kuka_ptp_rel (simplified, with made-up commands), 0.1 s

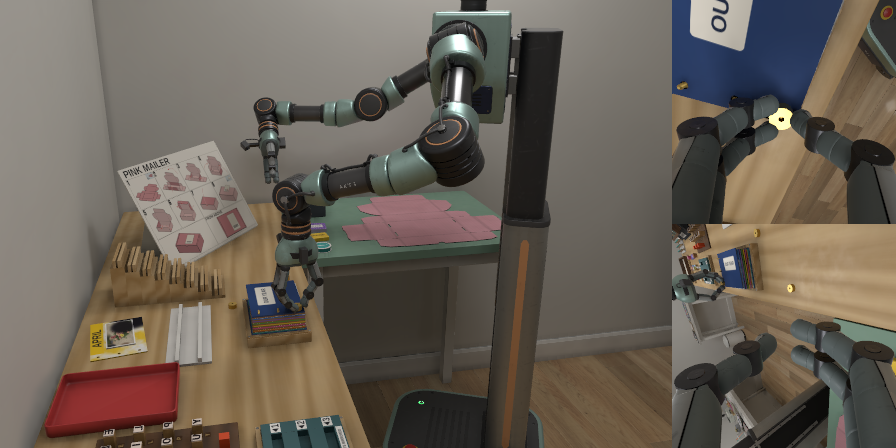R joints 51 -8 39 45 -103 79, 577 15 215, -31 71 -63, 25 -58 -78, 10, tips 0 -14 146, 12 13 146, -12 13 146. L joints -21 63 100 60 -73 50, 347 501 86, 0 -1 -100, -75 -66 0, 9, tips 0 14 145, 12 -12 146, -12 -12 146. Torso joints 824. Base. Camera -32 1619 668, 24 -91 -33, -97 -25 -1

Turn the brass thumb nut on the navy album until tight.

R: PTP_REL {A1 -0.02, A2 0.00, A3 0.06, A4 0.00, A5 -0.02, A6 0.02}
R: GRIP(10.0)
L: PTP_REL {A1 -0.16, A2 0.25, A3 -0.09, A4 0.40, A5 0.26, A6 -12.14}
L: GRIP(0.0)
